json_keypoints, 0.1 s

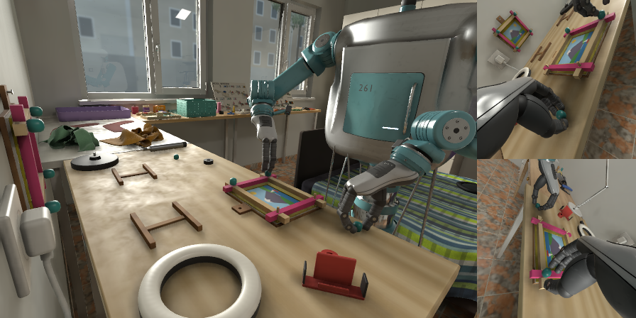R 456 -130 55, 0 0 -100, 61 80 0, 22, tips 15 29 124, 24 66 125, 7 66 125. L 464 149 14, 0 0 -100, -85 53 0, 15, tips 15 -32 124, 24 -62 125, 6 -62 125. Base. Camera 923 337 275, -59 -75 -30, -79 61 4
{"right": {"points": [456.3, -129.6, 174.9, 443.8, -146.5, 54.9, 469.1, -113.3, 54.9], "thumb": [14.7, 28.8, 124.1], "index": [24.1, 65.5, 125.5], "middle": [6.5, 65.6, 125.0]}, "left": {"points": [463.8, 148.9, 134.3, 449.2, 158.0, 14.2, 479.3, 139.3, 14.3], "thumb": [15.0, -31.7, 123.6], "index": [23.9, -62.0, 124.9], "middle": [6.2, -62.2, 125.0]}, "base": [0.0, 0.0, 0.000]}

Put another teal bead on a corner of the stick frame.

{"right": {"points": [473.1, -174.9, 184.9, 456.6, -192.7, 65.0, 487.6, -157.4, 64.7], "thumb": [14.7, 25.9, 124.2], "index": [24.1, 68.0, 125.5], "middle": [6.5, 68.0, 125.0]}, "left": {"points": [463.7, 148.6, 133.8, 451.7, 156.0, 13.8, 476.6, 140.6, 13.9], "thumb": [15.0, -33.6, 123.8], "index": [23.9, -59.0, 125.9], "middle": [6.5, -57.1, 125.1]}, "base": [0.0, -0.2, 0.000]}
